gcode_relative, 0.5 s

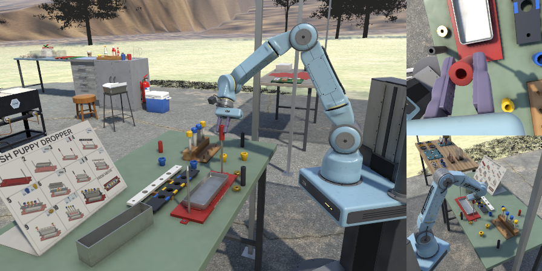R 527 -123 211, 34 47 -82, 82 -58 0, 20. Camera 799 1012 596, -17 -93 -33, -98 19 -2

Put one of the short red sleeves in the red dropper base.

G91 G1 X-0.3 Y-0.3 Z-94.9 A0.0 B0.0 C0.0 S9.9
